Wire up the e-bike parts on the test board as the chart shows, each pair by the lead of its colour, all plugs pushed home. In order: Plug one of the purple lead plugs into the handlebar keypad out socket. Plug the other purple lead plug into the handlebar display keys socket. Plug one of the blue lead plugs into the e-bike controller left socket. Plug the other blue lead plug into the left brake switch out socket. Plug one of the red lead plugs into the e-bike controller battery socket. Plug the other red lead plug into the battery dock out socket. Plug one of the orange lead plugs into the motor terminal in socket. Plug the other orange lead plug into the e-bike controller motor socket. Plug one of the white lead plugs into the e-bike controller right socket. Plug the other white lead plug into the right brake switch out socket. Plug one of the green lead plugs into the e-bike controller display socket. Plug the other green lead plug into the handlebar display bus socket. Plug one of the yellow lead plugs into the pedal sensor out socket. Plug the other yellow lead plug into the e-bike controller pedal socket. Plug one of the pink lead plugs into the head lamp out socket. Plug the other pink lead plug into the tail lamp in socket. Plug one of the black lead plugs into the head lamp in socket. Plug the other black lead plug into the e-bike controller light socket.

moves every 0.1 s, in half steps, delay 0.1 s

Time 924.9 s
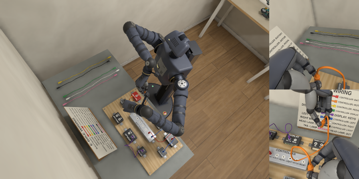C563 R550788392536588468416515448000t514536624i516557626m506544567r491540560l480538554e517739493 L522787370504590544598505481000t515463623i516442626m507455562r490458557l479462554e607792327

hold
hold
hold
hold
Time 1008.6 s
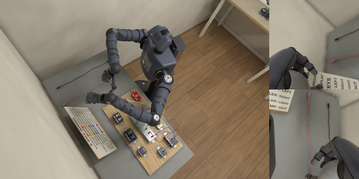C563 R489796414536592518407535505011t515529624i515565625m506543574r490540566l479539559e487749485 L458796373474596493587520456010t515471624i515435626m506457574r490460566l478461560e562778339

R506540555521518499500 L441538526480510511500
R502552569523524499500e487502523 L424552532473512513500
R502560575520526496500e492482534 L414562533469514515500
R503562577518528496500e493480536 L413562531470514516500
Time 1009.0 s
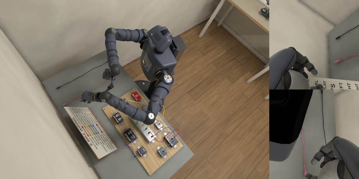C563 R490802423538589524408534518011t515529624i515565625m506543574r490540566l479539559e485751487 L448802376468593484584520449010t515471624i515435626m506457574r490460566l478461560e553780343

R504562575522528497500e491496524 L417562530472514516500
R504560570526526496500e497500509 L421564528472514516500
R503562566528526495500e496508501 L420566527470514516500
R504564564528526495500e487522504 L422568524470514516500
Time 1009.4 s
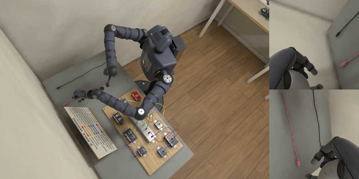C563 R491817441547583530416532544011t515529624i515565625m506543574r490540566l479539559e483749493 L428816383455583467575515436010t515471624i515435626m506457574r490460566l478461560e539785351

R505570566518524492500e474532523 L422572524470514516500
R506574568505524490500e468534542 L422574524470514518500
R507574565503524491500e465548546 L427580522472514516500
R508572556510522492500e468556532 L436578517473514515500
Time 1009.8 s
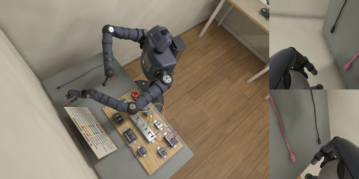C563 R493832455557576530428530563011t515529624i515565625m506543574r490540566l479539559e479754498 L410831387442568456567508426010t515471624i515435626m506457574r490460566l478461560e527793363

R507556534523516494500e486548490 L454560509480508511500
R505536515533508497500 L473538501489504506500
R506524504538502500500 L484526497497502503500
R506522504539500502500 L489524497
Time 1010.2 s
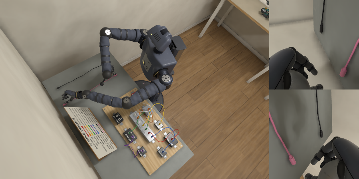C563 R494844463564569533438522575011t515529624i515565625m506543574r490540566l479539559e475765497 L399843390434557451561502421010t515471624i515435626m506457574r490460566l478461560e520799374

R504524505535500503500 L490522501
R504522505528500501500 L490520501
R503520503520500502500 L494520500498500501500
R503518503513500502500 L495518497
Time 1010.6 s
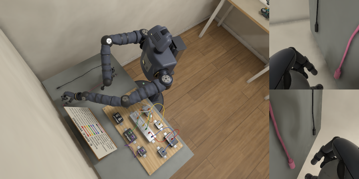C563 R495848465564559550438502578011t515529624i515565625m506543574r490540566l479539559e478772486 L397848390434557451561502421010t515471624i515435626m506457574r490460566l478461560e518802379

R503512501e506510485 L497512497
R503504501502500499500e504500492
hold
hold
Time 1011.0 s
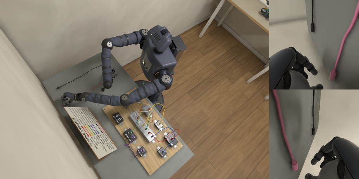C563 R495851465564556553438496578011t515529624i515565625m506543574r490540566l479539559e479775483 L396851389434556450561502421010t515471624i515435626m506457574r490460566l478461560e518803381

R502514499 L503512501
R502528499e496526501 L503526501
R503536501e494538502 L503536501501500502500
R503538501e495538504 L503536501
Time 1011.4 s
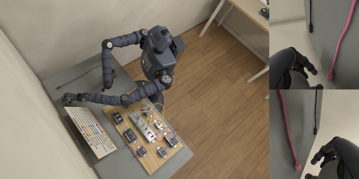C563 R496853465564556553438497578011t515529624i515565625m506543574r490540566l479539559e479778482 L397853389434556450561502421010t515471624i515435626m506457574r490460566l478461560e518805381

R503532501e497534499 L503530501
R502520499 L500520500
R500510500
hold
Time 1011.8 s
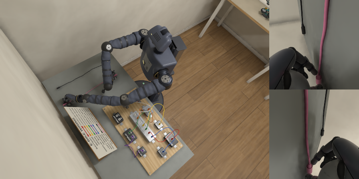C563 R496860465564556553438497578011t515529624i515565625m506543574r490540566l479539559e478784483 L397860389433556451561502421010t515471624i515435626m506457574r490460566l478461560e518808383

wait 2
Rt501505500i500496500 L500502500t501495500i501506500
R500502500
Ri501495500 Li501506500
Rt501505500i501495500 Lt500496500i500507499
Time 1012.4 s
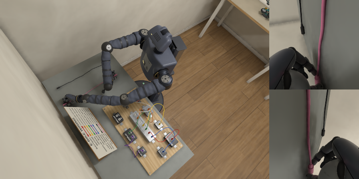C563 R496860465564556553438497578008t514530625i515563625m506543574r490540566l479539559e478785483 L397860389433555451561502421008t514469624i516437626m506457574r490460566l478461560e517808384

Rt501505500i500495500 L500504500t500496500i500507499
Rt501505500i500495500 Lt500498500
R502502499t501505498i500495498 Lt502490497i502511496m500500499r500500499l500500499
Rt503515494i503485494m500500498r500500498l500500498 Lt503480492i504520491m500500497r500500497l501500497
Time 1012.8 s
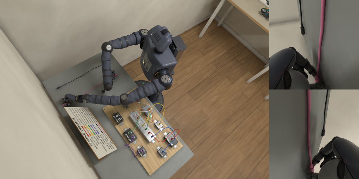C563 R496860465564556553438497578002t514535625i515559626m506544574r490540566l479539559e478785482 L397860390433555451561503421002t514466625i516442626m506457574r490460566l478461560e517808384

Rt504525489i505475488m501500497r500500497l501500497 Lt504472487i506528486
R500502500t504528488i505473487 Lt504474488m500500497r500500497
Rt504526489i505473487m500500497r500500497l501501497 L502506499t503474489i504529486m500500497r500500497l501500497
Rm500500497r500500497 Lt504474489i506528486m500500497
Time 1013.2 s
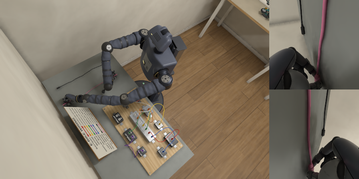C563 R496861466564556553438496578000t514537624i516558625m507544572r490540563l479539557e478785482 L397860390433555451561503421000t515464624i516443625m506457571r490460563l479461557e517808384

Rm500500497l501501498 Lm500500497r500500497
Rm500500497r500500497l500500498 Lm500500497r500500497l500500498
Rm500500497l501498500
Rl501498500 Lm500500497r500499498l500500498
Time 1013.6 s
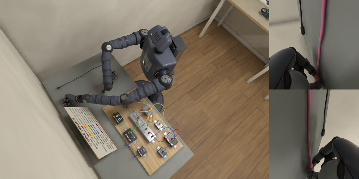C563 R496860466564556553438496578000t514537624i516558625m507544568r490540560l479540554e478785482 L397860390433555451561503421000t514464624i516443626m507457567r490460560l479460555e517808384

hold
Lm500499497r500499498l500499498
hold
hold
Lm500499499r499498499l500499499
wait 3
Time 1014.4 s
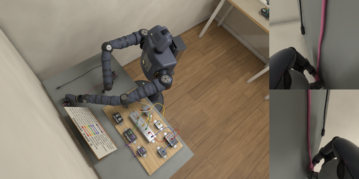C563 R496860466564556553438496578000t514537624i516558625m507544566r491540559l480538554e478785482 L397860390433555451561503421000t514464624i516443626m507455563r490457556l478460552e517808384

Lr500499500l501502502
hold
hold
Ll502502502
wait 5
R497484497498500501500 L505482503501498497500
R494462494494496500500 L513456506505498496500
R494438489487488498500 L522424508511494496500
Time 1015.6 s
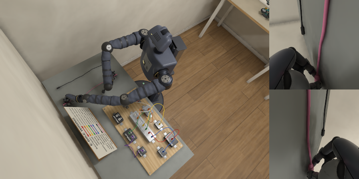C563 R496860466564556553438496578000t514537624i516558625m507544566r491540559l480538554e478784483 L397860390433556451561503421000t514464624i516443625m507455563r490457556l480462554e518808383

R496426487480482496500 L530412507516490492500
R499430485473478496500e502422525 L532416506522488491500e516456454
R500438487471476495500e504426526 L532430506524488490500
R504444486473476494500 L533440504523488488500
